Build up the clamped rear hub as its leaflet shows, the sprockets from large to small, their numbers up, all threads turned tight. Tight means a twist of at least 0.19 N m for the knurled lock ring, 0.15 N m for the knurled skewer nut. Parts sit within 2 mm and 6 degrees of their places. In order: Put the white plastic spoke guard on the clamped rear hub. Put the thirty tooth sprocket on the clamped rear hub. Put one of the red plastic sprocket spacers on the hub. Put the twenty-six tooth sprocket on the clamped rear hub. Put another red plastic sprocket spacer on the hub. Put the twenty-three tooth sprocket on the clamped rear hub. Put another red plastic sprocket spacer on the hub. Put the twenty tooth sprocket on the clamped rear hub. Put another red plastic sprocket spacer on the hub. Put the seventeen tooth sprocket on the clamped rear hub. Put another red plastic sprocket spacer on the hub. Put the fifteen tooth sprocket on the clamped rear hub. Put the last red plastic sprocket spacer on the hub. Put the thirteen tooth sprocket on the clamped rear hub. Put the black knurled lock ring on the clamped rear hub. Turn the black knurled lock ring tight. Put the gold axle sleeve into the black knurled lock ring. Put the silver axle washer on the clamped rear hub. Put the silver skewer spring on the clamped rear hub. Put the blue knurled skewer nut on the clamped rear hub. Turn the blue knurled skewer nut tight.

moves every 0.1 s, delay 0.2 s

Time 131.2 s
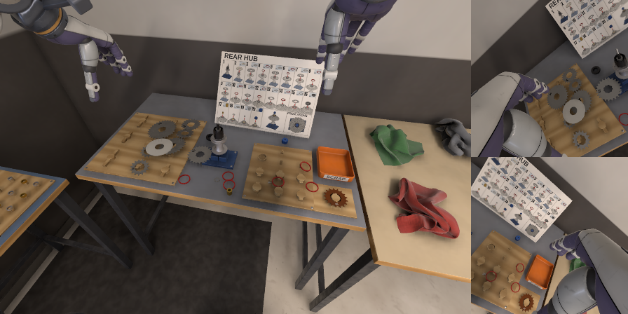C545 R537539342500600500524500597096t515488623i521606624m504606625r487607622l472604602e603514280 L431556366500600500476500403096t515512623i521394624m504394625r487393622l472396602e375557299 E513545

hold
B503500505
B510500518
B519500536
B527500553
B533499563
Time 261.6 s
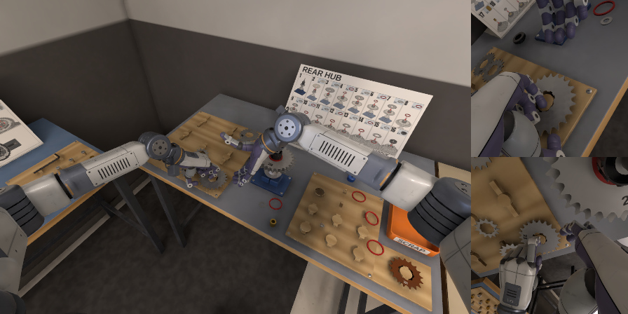C545 R492614365404521516520598497096t515464607i521630606m504630608r488631604l470624584e588579296 L473647367508599491411503454024t516480607i516426608m506456574r490460565l479461559e390591303 E513545

L500489500
L500478500
L500472502497497500500
R498500500500499500500 L500477502493493500500
R490500505500495500500 L500483504487486500500
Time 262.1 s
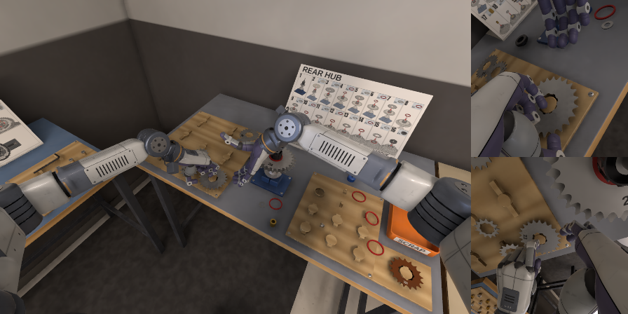C545 R492615365404521516521598497096t515464607i521630606m504630608r488631604l470624584e588579295 L473643367508599491411503454023t516479607i516427608m506456574r490460566l479461560e390589304 E513545

R483501510500491500500 L500489504481480500500
R485500508500493500500 L499492505477477501500
L498492505476475501500e508493511
L499490505477475501500
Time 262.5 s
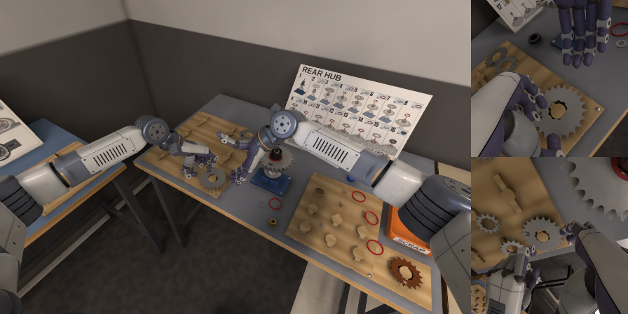C545 R490614366403521512521598498096t515464607i521630606m504630608r488631604l470624584e583579298 L473636368509598480418496443023t516479607i516427608m506456574r490460566l479461560e391587307 E513545

L499489504478476500500
L499490504478476500500
R499501501 L498491504477476500500
L498491504477476500500
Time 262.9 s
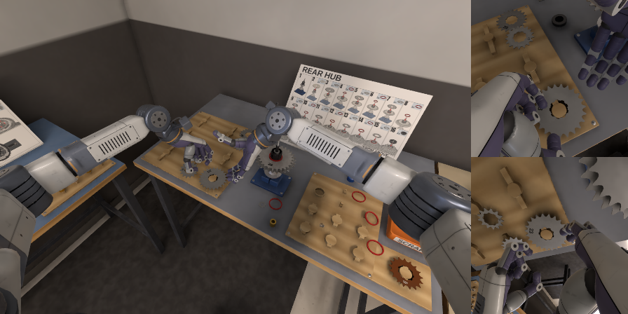C545 R487615367402521508521598499096t515464607i521630606m504630608r488631604l470624584e581579299 L472631369522585452445470422023t516479607i516427608m506456574r490460566l479461560e394585311 E513545

L498491503477476501500
L498490503477476501500
L498490503477476500500
L497491502477476500500
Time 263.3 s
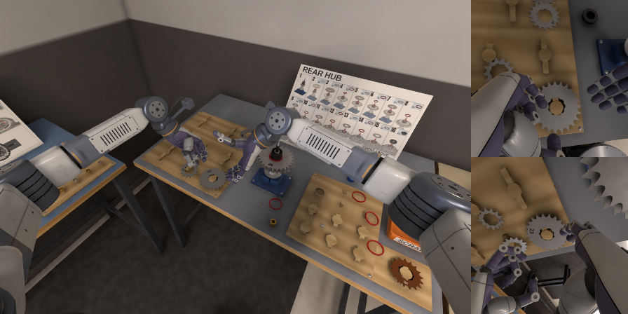C545 R487615367403521508521598498096t515464607i521630606m504630608r488631604l470624584e581579299 L473627369540567438473444422023t516479607i516427608m506456574r490460566l479461560e397584313 E513545

R500500500 L497491502477476500500
L498491502478476501500
L498490501478476501500e498495501
L498490500477476500500e496495500
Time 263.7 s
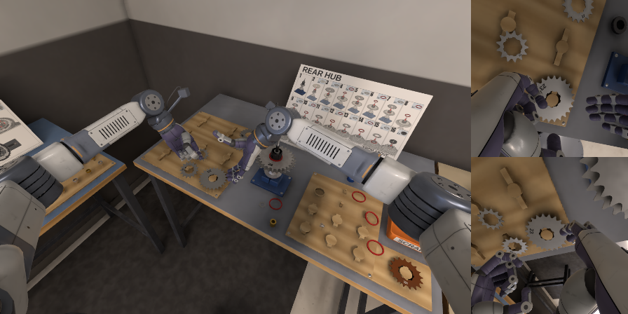C545 R487615367403521508521598498096t515464607i521630606m504630608r488631604l470624584e581579299 L472623370559550436494424436023t516479607i516427608m506456574r490460566l479461560e398583314 E513545

L498490500477476500500
L498491500477476500500
L498491500479477500500
L499495500486485500500
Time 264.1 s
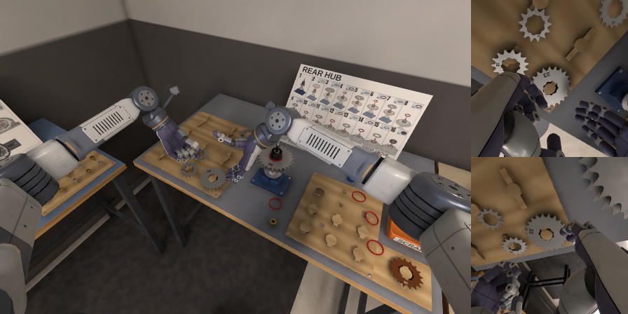C545 R487615367402521508521598498096t515464607i521630606m504630608r488631604l470624584e581579299 L472618371578531446512407464023t516479607i516427608m506456574r490460566l479461560e397581314 E513545

L500498500494494500500
hold
hold
Li500499500
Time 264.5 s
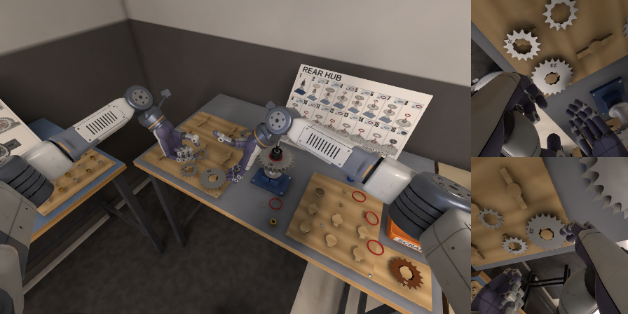C545 R487614367403521508521598498096t515464607i521630606m504630608r488631604l470624584e581579299 L472615371590521462519402492023t516479607i516427608m506456574r490460566l479461560e395581313 E513545

Lt501504504i499492503m500499505r500500501
Lt501518513i500475507m499490522r499499515l500501505
Lt501536512i502456503m498456540r496476541l499493529
Lt498547498i504457496m498423530r494436545l495460545
